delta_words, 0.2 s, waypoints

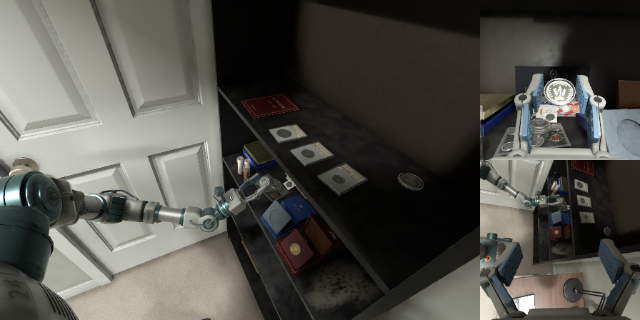R 36 54 11, 0 63 78, 84 -42 34, 96. L 71 564 505, 81 -47 37, 42 2 -91, 43. Base. Camera 1437, 0 67 74, 100 0 0

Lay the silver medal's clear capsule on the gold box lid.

R right 0 tipaway 0 L left 11 up 15 away 46 cw 2 tipleft 3 close 2 B500500500
